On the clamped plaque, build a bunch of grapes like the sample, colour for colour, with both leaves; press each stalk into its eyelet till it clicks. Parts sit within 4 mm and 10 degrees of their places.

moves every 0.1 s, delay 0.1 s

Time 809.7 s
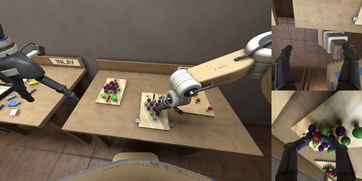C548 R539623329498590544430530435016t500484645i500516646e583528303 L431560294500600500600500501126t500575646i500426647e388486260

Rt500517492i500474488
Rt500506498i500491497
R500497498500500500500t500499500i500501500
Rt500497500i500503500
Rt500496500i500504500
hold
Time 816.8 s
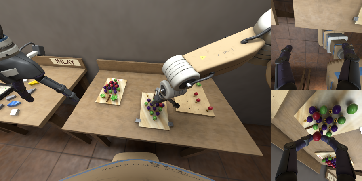C548 R530610330500589546430533436017t500483646i500517646e574517302 L431560294500600500600500501126t500575646i500426647e388486260

R501502499
hold
hold
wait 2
R502499499
R503499499
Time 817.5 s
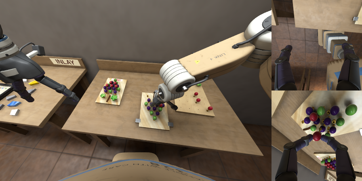C548 R529612330500589546430533436017t500483646i500517646e573519303 L431560294500600500600500501126t500575646i500426647e388486260

hold
hold
hold
R501506499t500515493i500477490
R501514499499500500500t500522490i500469484
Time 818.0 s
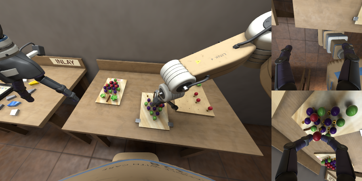C548 R530612330500589546430533436017t500483646i500517646e573519303 L431560294500600500600500501126t500575646i500426647e388486260

R501517499t500523489i500467483
R501516499
R501513499i500467482
R501510498
R501509498
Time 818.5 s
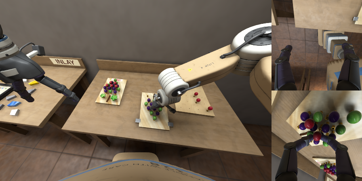C548 R530621330500589545430532436016t500484645i500517646e572526304 L431560294500600500600500501126t500575646i500426647e388486260

R501509499
R501508498
R502509497
Ri500469484
R502506497
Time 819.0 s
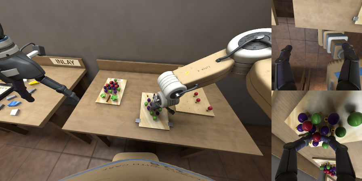C548 R530623331500589546430533436016t500483645i500516645e572529305 L432560295500600500600500501126t500575646i500426647e388486261

R502501498
R502495498
R502494498
Ri500467483
hold
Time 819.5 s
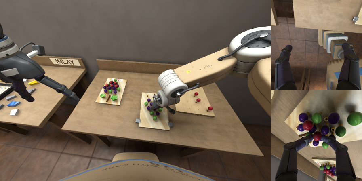C548 R530622330500589545430532436016t500484645i500517646e573528304 L432560294500600500600500501126t500575646i500426647e388486260

hold
Rt500517493i500474488
Rt500506498i500491497
R501497498t500499500i500501500
R501497498t500497500i500503500
Rt500496500i500504500
hold
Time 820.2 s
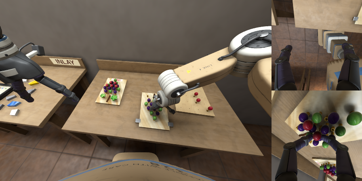C548 R530622330500589545430532436021t500482646i500519647e573527304 L431560294500600500600500501126t500575646i500426647e388486260

Rt500497500
hold
Rt500498500i500501500
R500499498i500501500
hold
R500497498
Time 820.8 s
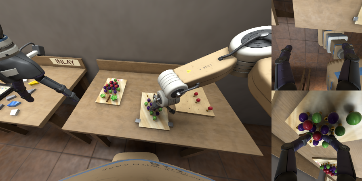C548 R530622330500589545430532436029t500477646i500522647e572527305 L431560294500600500600500501126t500575646i500426647e388486260

R501495499
R503489499e502489498
R508483500
R522483502
R538487504i500501500
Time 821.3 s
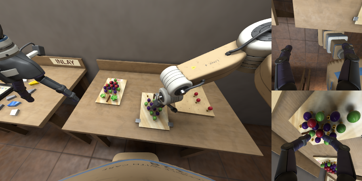C548 R532617330500589545430532436029t500477646i500523647e574523304 L431560294500600500600500501126t500575646i500426647e388486260

R548493505500501500500
R551497506t500499500
R550499506500501500500
R550499505t500499500i500501500e549503478
R551499505501501500500e547503474
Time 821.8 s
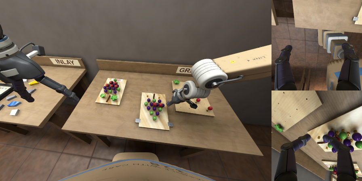C548 R557615334500589545429532437031t500476646i500523647e599522297 L431560294500600500600500501126t500575646i500426647e388486260

R550499506t500499500i500501500e546508471
R550499506e545516468
R550499506500501500500i500501500
R550499506
R550499506
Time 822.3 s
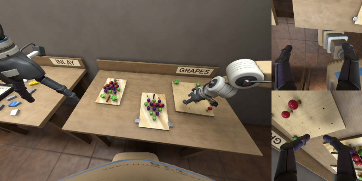C548 R584615337500589545428532438033t500475646i500525647e623527281 L431560295500600500600500501126t500575646i500426647e387486261

R545499505501501499500
R539500504
R530503503e510511485
R519506502
R510505500
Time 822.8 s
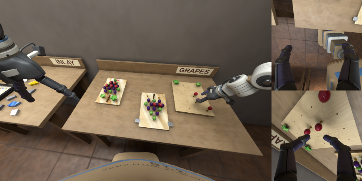C548 R605617340501589546428532439034t500475646i500525647e633532268 L431560295500600500600500501126t500575646i500426647e387486261

hold
hold
hold
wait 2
R497498500
hold
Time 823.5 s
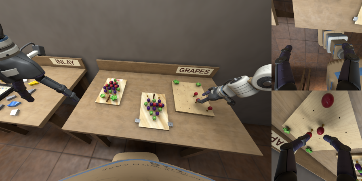C548 R607618340501589546428533439034t500475646i500525647e634533266 L431560295500600500600500501126t500575646i500426647e387486261

R498498499
hold
hold
R499507499
R499515499
